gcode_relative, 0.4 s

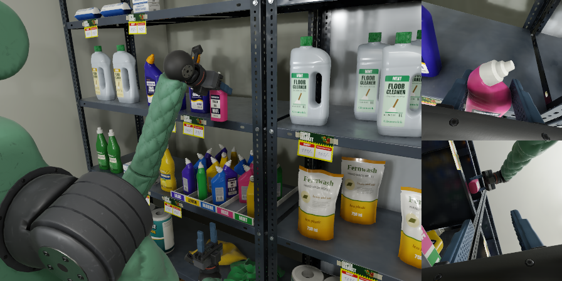R 703 -101 -1, 0 0 100, -97 26 0, 55. L 802 -137 469, 86 -23 -46, -25 -97 0, 54. Base. Camera -236 -583 642, 86 41 -29, 41 -91 -6

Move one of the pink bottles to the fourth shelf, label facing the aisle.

T1 G91 G1 X0.0 Y0.2 Z0.0
T2 G91 G1 X80.8 Y-23.2 Z14.6 A0.1 B-0.2 C0.1 S44.8
